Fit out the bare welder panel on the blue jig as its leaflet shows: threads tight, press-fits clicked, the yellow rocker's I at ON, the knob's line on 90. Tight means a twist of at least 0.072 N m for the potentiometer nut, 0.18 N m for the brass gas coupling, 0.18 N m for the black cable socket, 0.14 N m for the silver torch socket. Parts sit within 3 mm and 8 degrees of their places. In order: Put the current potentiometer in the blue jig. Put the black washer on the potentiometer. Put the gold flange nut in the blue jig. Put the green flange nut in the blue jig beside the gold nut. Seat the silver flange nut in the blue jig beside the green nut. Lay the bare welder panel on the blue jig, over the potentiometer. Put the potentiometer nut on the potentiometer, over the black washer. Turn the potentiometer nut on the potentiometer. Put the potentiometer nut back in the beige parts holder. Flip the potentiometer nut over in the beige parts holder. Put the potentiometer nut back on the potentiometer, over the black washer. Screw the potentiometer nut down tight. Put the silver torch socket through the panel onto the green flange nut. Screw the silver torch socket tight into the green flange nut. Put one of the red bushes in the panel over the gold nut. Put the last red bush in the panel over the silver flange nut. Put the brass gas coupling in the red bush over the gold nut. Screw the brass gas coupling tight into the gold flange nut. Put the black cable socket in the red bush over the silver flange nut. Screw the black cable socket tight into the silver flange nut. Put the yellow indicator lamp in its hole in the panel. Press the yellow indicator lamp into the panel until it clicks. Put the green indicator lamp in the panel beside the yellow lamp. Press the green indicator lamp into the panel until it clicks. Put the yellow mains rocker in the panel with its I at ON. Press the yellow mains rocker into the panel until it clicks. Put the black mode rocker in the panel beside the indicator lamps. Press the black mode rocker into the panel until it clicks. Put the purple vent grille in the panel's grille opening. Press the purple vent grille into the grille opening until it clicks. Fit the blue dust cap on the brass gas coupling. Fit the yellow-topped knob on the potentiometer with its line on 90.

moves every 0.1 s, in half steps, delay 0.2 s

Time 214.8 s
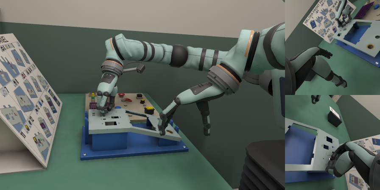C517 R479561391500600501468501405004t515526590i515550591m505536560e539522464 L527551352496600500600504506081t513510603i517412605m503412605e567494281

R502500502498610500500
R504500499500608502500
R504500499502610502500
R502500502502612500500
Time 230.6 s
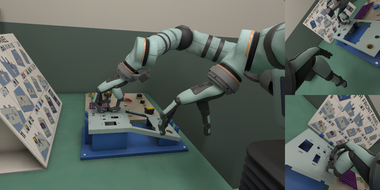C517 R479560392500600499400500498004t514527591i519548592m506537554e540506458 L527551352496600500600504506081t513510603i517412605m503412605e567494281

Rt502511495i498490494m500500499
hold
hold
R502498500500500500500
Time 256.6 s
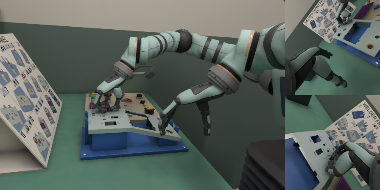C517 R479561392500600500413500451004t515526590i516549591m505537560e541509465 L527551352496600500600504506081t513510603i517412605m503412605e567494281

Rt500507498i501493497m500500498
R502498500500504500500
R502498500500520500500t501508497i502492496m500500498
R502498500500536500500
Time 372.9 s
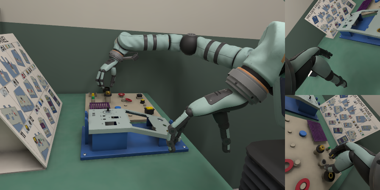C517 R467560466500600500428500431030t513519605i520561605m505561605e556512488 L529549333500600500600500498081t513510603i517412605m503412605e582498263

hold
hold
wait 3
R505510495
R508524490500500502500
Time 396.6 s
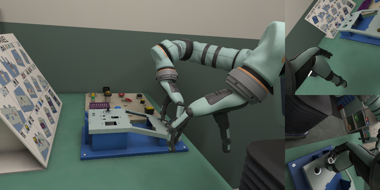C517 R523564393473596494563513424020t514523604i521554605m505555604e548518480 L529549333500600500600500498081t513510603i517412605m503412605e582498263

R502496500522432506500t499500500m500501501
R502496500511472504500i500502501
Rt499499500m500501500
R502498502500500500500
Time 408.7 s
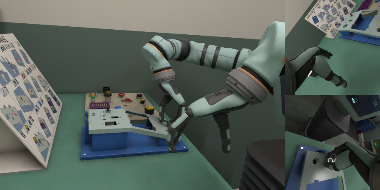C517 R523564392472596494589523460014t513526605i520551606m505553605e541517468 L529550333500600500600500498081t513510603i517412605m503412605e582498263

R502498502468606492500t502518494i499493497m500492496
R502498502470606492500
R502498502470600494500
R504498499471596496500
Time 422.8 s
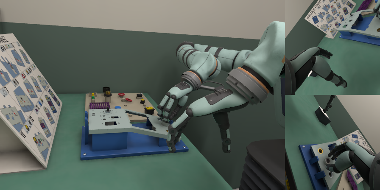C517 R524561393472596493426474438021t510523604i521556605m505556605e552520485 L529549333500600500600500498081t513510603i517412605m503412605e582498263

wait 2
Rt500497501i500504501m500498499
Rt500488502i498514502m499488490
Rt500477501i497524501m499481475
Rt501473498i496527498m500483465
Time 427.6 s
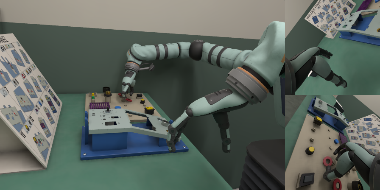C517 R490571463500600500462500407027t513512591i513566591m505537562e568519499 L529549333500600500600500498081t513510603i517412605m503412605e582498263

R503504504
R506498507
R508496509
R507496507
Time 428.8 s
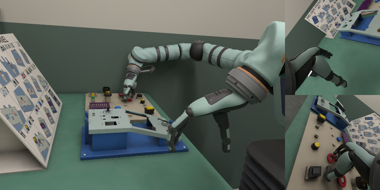C517 R492574465500600500463500407027t513512591i513566591m505537562e569520500 L529549333500600500600500498081t513510603i517412605m503412605e582498263

R497474496
R495470497
R497472496
R499480496
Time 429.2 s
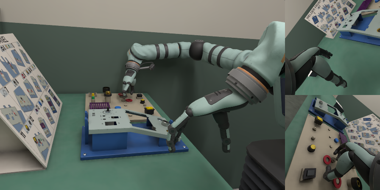C517 R491570465500600500462500407027t513512591i513566591m505537562e569519499 L529549333500600500600500498081t513510603i517412605m503412605e582498263

R500486498
R500490498
hold
hold
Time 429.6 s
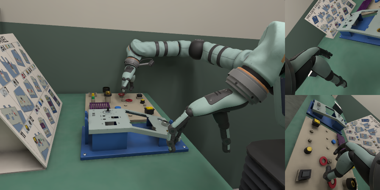C517 R490567465500600500463500407027t513512591i513566591m505537562e568518499 L529549333500600500600500498081t513510603i517412605m503412605e582498263

R504496499
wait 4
R505512493
R508526488
R508530490
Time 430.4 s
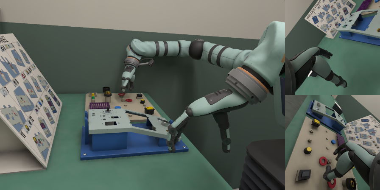C517 R490566465500600500463500407027t513512591i513566591m505537562e568518499 L529549333500600500600500498081t513510603i517412605m503412605e582498263

R505526495
R502518498
R502514500500502502500
R502508500
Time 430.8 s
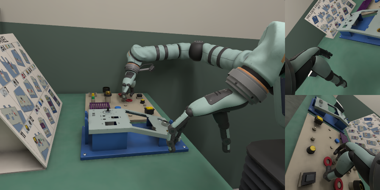C517 R491573463500600500463500407027t513512591i513566591m505537562e568520499 L529549333500600500600500498081t513510603i517412605m503412605e582498263

R504502499500500500500
hold
R502498500
hold
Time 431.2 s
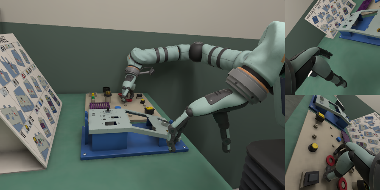C517 R491576463500600500462500408027t513512591i513566591m505537562e568521499 L529549333500600500600500498081t513510603i517412605m503412605e582498263

hold
Rt501506500i501495501
Rt501511500i501489501
R502498498t501512500i501488501
Rt501508500i501489500
Rt500501500i500499500
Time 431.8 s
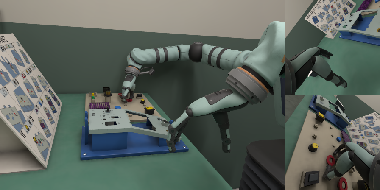C517 R491576463500600500462500408021t513516591i514562592m505537562e568521499 L529549333500600500600500498081t513510603i517412605m503412605e582498263

Rt499495499i500498498m500500499
Rt499497499i500497498m500500497
Rt500498499
Rt501504499i501495500m500500497
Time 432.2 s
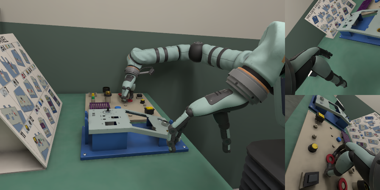C517 R490576463500600500462500408015t514519591i514557592m505537562e568521499 L529549333500600500600500498081t513510603i517412605m503412605e582498263

Rm500500497
hold
Ri500496499m500500497
hold
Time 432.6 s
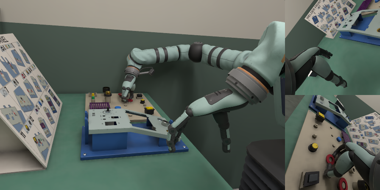C517 R490576463500600500462500408014t514519590i515555592m505537559e568521499 L529549333500600500600500498081t513510603i517412605m503412605e582498263

R502494500t500501499m500500498
R502490500i501496499m500501499
R502486500i501497499
R504482499t499500500m500500501
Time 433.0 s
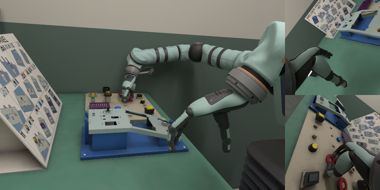C517 R490576463500600500462500408014t514520591i514555592m505537556e568521499 L529549333500600500600500498081t513510603i517412605m503412605e582498263

R511476482498508502500
R521470453497520505500
R532468428495528505500t500500499m500500501
R539474412493534506500i500498499m500500501
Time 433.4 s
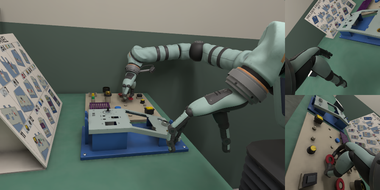C517 R491573462499600500460499409014t514519591i515555592m505537556e569519500 L529549333500600500600500498081t513510603i517412605m503412605e582498263

R542480408493536506500
R542482408491534506500m500500501
R542482406491534508500
R544484405493534507500
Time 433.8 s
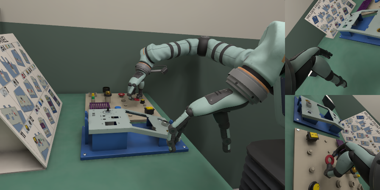C517 R499568444495600497438495421015t514518590i515554591m505537557e575513502 L529549333500600500600500498081t513510603i517412605m503412605e582498263

R544484403491534506500
R542486404491534506500
R540486406491536506500e432520459
R540486406491536506500
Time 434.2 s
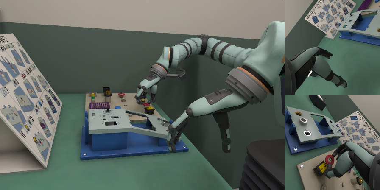C517 R508565423489599494421487440015t514518590i515554591m505537558e572513501 L529549333500600500600500498081t513510603i517412605m503412605e582498263

R540486406493536507500
R542488406493536507500
R539494412493534506500
R535504423495530505500
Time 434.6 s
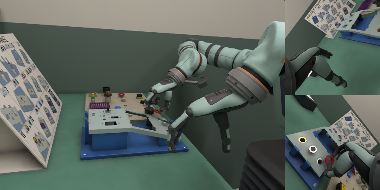C517 R516563402482598493409480464015t514518590i515554591m505537558e555518488 L529549333500600500600500498081t513510603i517412605m503412605e582498263

R527510441497524505500
R519508461497516505500
R512506479498510502500
R506502491
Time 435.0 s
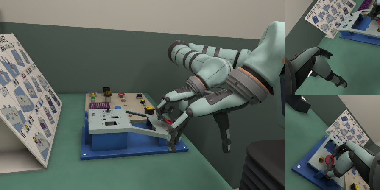C517 R523563386476597493404475486015t514518590i515554591m505537558e539520465 L529549333500600500600500498081t513510603i517412605m503412605e582498263

R504500497
hold
hold
hold
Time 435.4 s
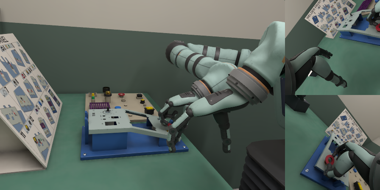C517 R524565382475597494404474490015t514518590i515554591m505537558e537520459 L529549333500600500600500498081t513510603i517412605m503412605e582498263

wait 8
R503502504498502500500
R501508506
R499510504
R500508502
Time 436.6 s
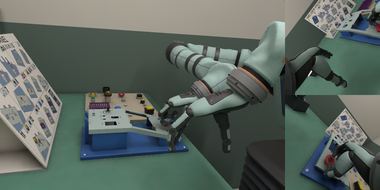C517 R524565383475597493404474491015t514518590i515554591m505537558e537520459 L529549333500600500600500498081t513510603i517412605m503412605e582498263

R502504500
R502502500
hold
hold
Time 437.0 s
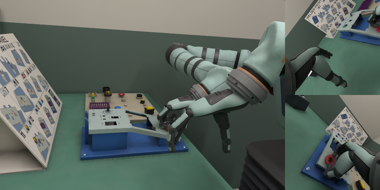C517 R524568383475597493404474491015t514518590i515554591m505537558e537522460 L529549333500600500600500498081t513510603i517412605m503412605e582498263

hold
Ri500499500
Rt500501500i500499500
Rt500499500i500501500
Rt500498500i500502500
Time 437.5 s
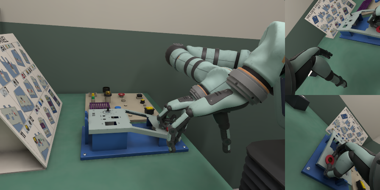C517 R524568383475597493404474491015t514518590i515554591m505537558e537522460 L529549333500600500600500498081t513510603i517412605m503412605e582498263

Rt500497500i500503500
Rt500496500i500503500
Rt498494500i499509500m500500502
Rt499497500m500500503
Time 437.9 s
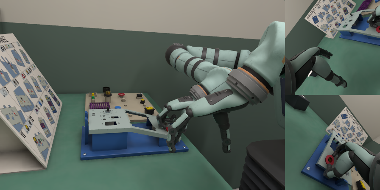C517 R524568383475597493404474491017t514517590i515555592m505537558e537522460 L529549333500600500600500498081t513510603i517412605m503412605e582498263

Rt499500500m500500504
Rt500501500
R502494502t501501500
R504488501m500500501
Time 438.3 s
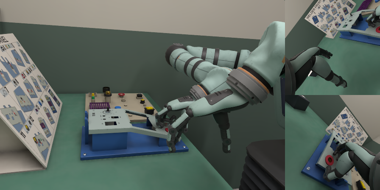C517 R524568383475597493404474491026t513512591i514564592m505537560e537522460 L529549333500600500600500498081t513510603i517412605m503412605e582498263

R506482501
R506482501
R506484501
R504488501
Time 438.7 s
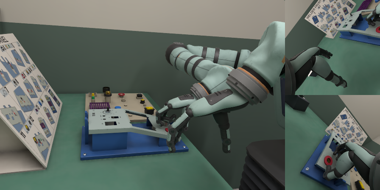C517 R524566383475597493404474491025t513513591i514565592m505537562e537521460 L529549333500600500600500498081t513510603i517412605m503412605e582498263

R502490502
hold
hold
hold
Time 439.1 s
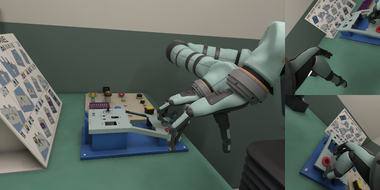C517 R524564383475597493404474491025t513513591i514565592m505537562e538519460 L529549333500600500600500498081t513510603i517412605m503412605e582498263

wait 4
Rt500505500i500495500
Rt501510500
Ri500495500
Rt500502500i500495500
Ri501496500
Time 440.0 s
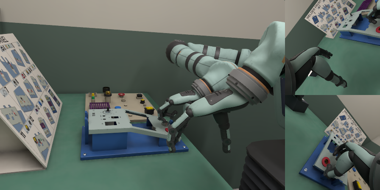C517 R524564383475597493404474491017t514519591i514561592m505537562e538519460 L529549333500600500600500498081t513510603i517412605m503412605e582498263

Rt500499500
Rt500502500i500498500
Rt500499500
Rt500501499i500497499m500500499
Ri500499500m500499500
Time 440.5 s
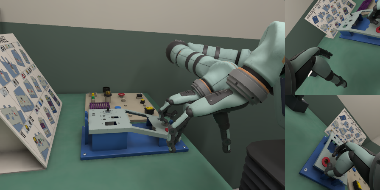C517 R524564383475597493404474491013t514521591i514556592m505537562e538519460 L529549333500600500600500498081t513510603i517412605m503412605e582498263

R504502499t500502499i500498499m500500499
R505512495502500500500t501502500i500501500m500500501
R505516495
R504510497
R500504500
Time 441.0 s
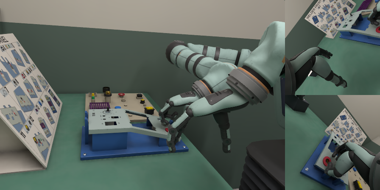C517 R525565383475597494404474491011t514522590i515554591m505536562e537520459 L529549333500600500600500498081t513510603i517412605m503412605e582498263

R498500500
hold
R502496498
hold
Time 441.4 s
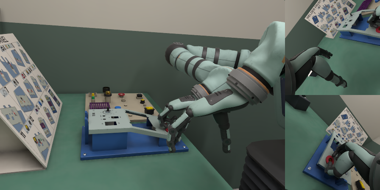C517 R524567382475597494404475491010t515523590i515556591m505536563e537522458 L529549333500600500600500498081t513510603i517412605m503412605e582498263

R504498501
R505498503
R503496504
R500496502
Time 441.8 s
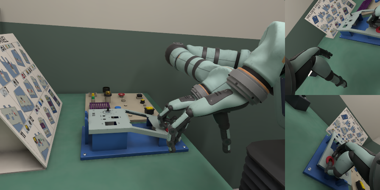C517 R524567382475597494404475491010t515523590i515556591m505536563e537522458 L529549333500600500600500498081t513510603i517412605m503412605e582498263

hold
R500496500
hold
hold
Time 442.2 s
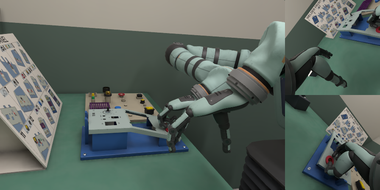C517 R524567383475597494404475491010t515523590i515556591m505536563e537522458 L529549333500600500600500498081t513510603i517412605m503412605e582498263

hold
R504492499t499494500i499506500
R506488501t499490501i499510500
R506486501
R506484501t499495500
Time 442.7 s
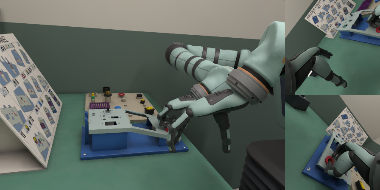C517 R524567382475597494404474491012t515522590i514557591m505536563e537521458 L529549333500600500600500498081t513510603i517412605m503412605e582498263

R504486501
R504490501
hold
hold
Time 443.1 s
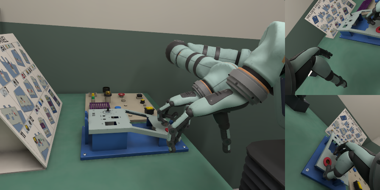C517 R525564382475597494404474491025t513514591i514565591m505537563e537519458 L529549333500600500600500498081t513510603i517412605m503412605e582498263

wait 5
Rt500505500i500495500
Rt501509500
Rt501509500i500495500
Rt501501500i501495500
